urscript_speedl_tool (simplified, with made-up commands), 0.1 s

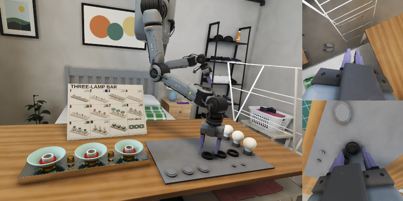R 297 393 705, 0 100 0, -87 -1 49, 58. L 507 175 1415, 49 87 1, -28 17 -94, 14. Base. Camera 446, 2 26 97, 100 -8 0

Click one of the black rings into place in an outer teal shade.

right: speedl(in_tool([-0.003, -0.003, 0.004, 0.00, 0.00, 0.00]), a=5)
right: rq_move(97)
left: speedl(in_tool([0.000, 0.000, 0.000, 0.00, 0.00, 0.00]), a=5)
left: rq_move(217)
set_base([0.000, 0.000, 0.00])
